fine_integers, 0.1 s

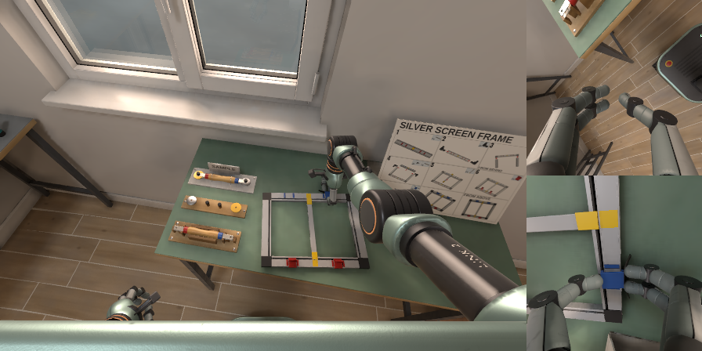R 567 -231 12, -13 -2 -99, 99 -1 -13, 26, tips 0 -23 129, 12 21 130, -12 20 130. L 205 298 101, 39 12 -91, -70 -61 -38, 12, tips 0 15 146, 12 -14 146, -12 -14 146. Base. Head 0 56. Camera 124 1 801, 56 0 -83, 0 -100 0
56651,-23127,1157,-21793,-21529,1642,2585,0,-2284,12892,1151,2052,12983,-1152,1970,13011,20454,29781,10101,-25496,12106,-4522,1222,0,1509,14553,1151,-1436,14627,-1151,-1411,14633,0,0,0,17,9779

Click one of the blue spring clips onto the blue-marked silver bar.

56359,-23104,1052,-21838,-21570,1563,1120,0,-1762,12647,1151,1535,12790,-1151,1399,12748,20431,29782,10112,-25488,12104,-4543,1226,0,1447,14536,1152,-1449,14626,-1151,-1444,14610,3,-14,1,14,9778
